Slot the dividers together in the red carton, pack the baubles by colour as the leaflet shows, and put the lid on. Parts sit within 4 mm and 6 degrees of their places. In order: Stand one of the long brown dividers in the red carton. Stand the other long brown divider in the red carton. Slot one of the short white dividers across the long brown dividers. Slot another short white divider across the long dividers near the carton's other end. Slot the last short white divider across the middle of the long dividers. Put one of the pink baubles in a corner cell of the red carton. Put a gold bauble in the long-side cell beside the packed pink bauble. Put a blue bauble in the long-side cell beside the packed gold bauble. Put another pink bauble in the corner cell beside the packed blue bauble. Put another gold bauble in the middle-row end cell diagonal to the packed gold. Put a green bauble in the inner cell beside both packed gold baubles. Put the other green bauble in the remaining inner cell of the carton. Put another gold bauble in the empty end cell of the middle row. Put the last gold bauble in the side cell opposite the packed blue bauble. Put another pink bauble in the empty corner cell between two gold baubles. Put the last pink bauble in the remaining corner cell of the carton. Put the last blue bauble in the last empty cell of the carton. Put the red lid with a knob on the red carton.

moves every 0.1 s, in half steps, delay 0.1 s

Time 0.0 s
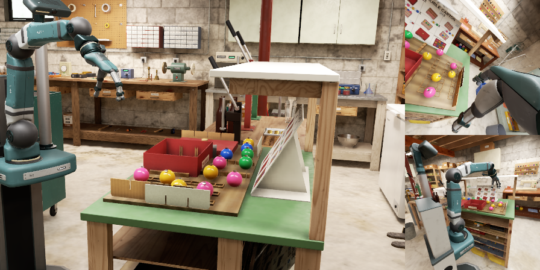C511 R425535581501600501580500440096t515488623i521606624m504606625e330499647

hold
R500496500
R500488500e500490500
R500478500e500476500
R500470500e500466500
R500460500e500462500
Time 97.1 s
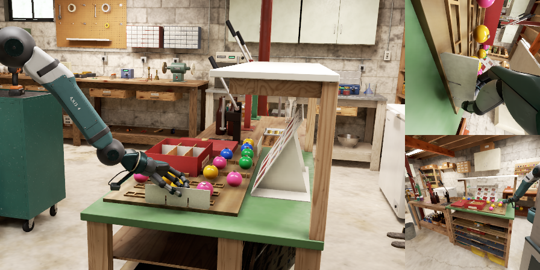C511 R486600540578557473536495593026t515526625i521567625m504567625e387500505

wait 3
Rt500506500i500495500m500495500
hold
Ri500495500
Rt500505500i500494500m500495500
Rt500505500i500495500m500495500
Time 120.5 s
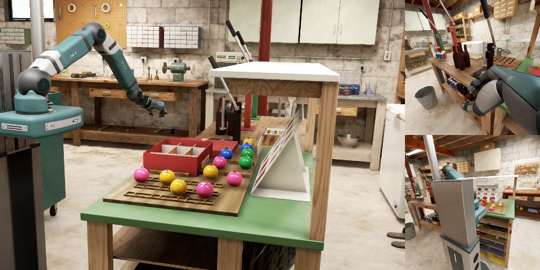C511 R439581786486567573597494524027t515526624i521567625m504567625e386484690

R502498499 B499501523
B499502516
R501500497 B500502509
R501500497
hold
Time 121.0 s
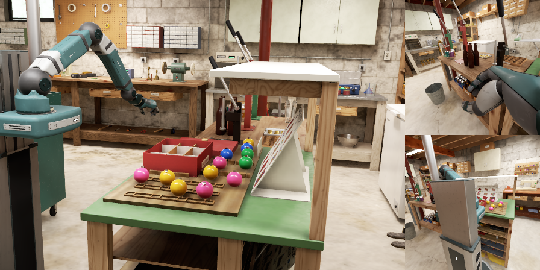C511 R431581791483567572596494529027t515526624i521567625m504567625e383484692

hold
hold
B501500500
B508500500
B523500500
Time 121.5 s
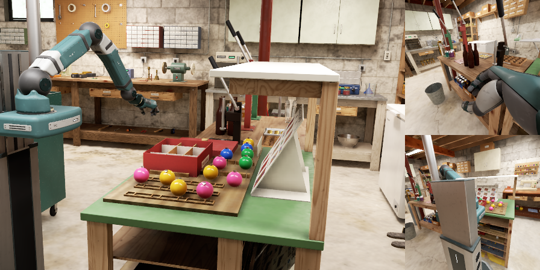C511 R431581792482567572595494529027t515526624i521567625m504567625e384484692

B538500495
B547499490
B548499490
B541499492
B527499493
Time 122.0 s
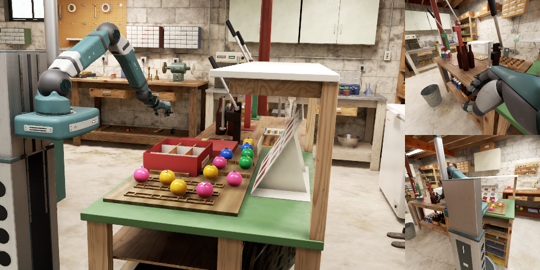C511 R453581786482567572595494530027t515526624i521567625m504567625e406484687

B512499494
hold
hold
hold
hold
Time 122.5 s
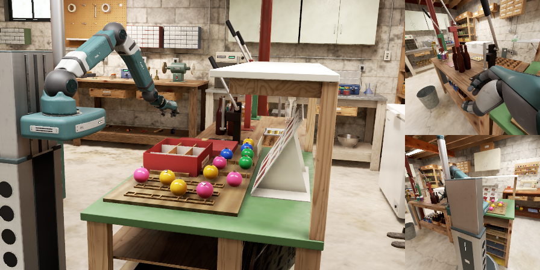C511 R458581784483567572596494528027t515526624i521567625m504567625e410484685

hold
hold
hold
hold
R502498499 B500500500
R513490490500502500500
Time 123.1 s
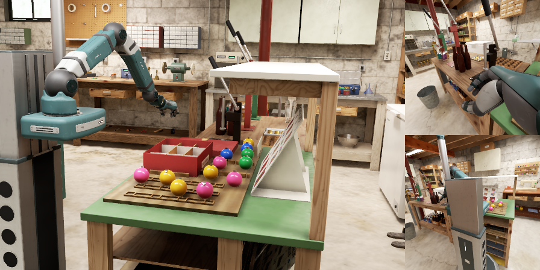C511 R457581784483567572596494529027t515526624i521567625m504567625e410484685

R530482480500506500500
R555480463500510500500
R575484451500514500500
R586488445500516500500
R591492442500518500500
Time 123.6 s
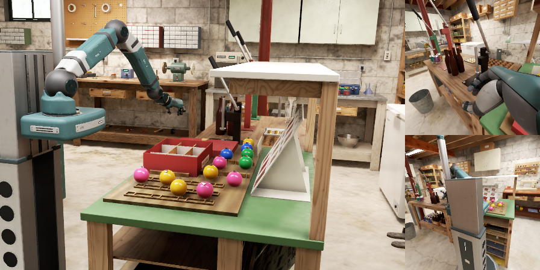C511 R471577776490567573598494520027t515526624i521567625m504567625e415481680

R592496439500518500500
R592498439500518500500
R592498439500518500500
R592500439500516500500
R593500438500516500500
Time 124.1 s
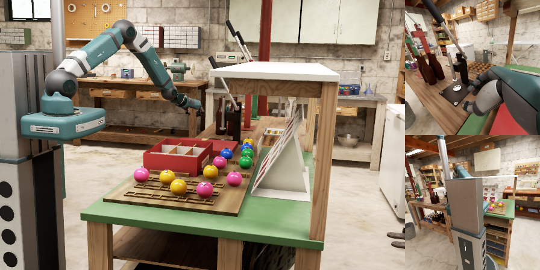C511 R496576760501567574600494503027t515526624i521567625m504567625e424483673

R593498438500516500500
R593498438500516500500
R593500438502516499500
R593500438501516497500
R592500439499516498500
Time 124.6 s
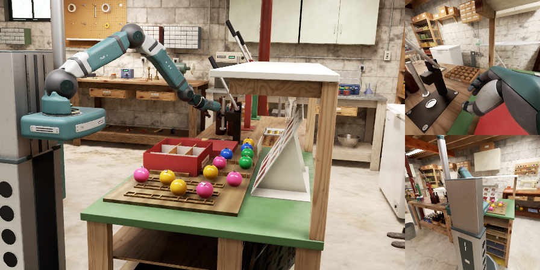C511 R522576744513567573599494488027t515526624i521567625m504567625e433488667

R592500439500514500500
R592502439500514500500
R592506436500514500500
R591510437500514500500
R592516439502514499500
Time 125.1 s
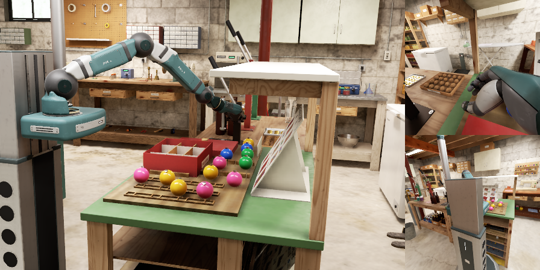C511 R547577729522568570597494475027t515526624i521567625m504567625e443498661

R590522440501512497500
R583536444499512498500
R571548451500510500500
R543550467502506499500
R520544483
